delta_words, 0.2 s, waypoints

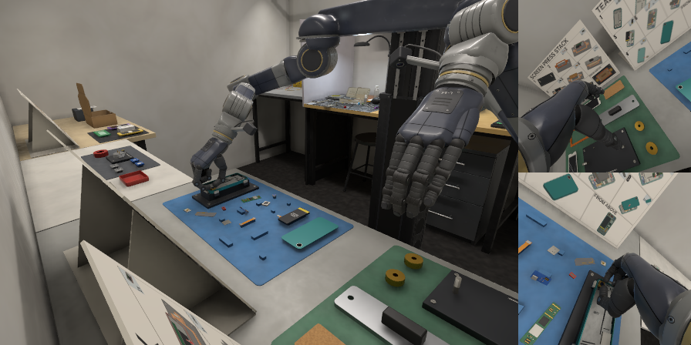R -150 350 750, 0 100 0, -82 0 -57, 1, tips 17 34 106, 19 56 108, 6 43 69, -10 41 61, -21 40 55. L 208 194 387, 0 100 0, 77 0 63, 96, tips 15 12 123, 21 -106 124, 4 -106 125, -13 -107 122, -28 -104 102. Base. Camera 386, -2 38 93, 100 5 0

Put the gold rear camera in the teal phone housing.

R right 0 open 1t500498500i500502500m500500500r500500500l500500500 L right 0 tipaway 0 B500500500
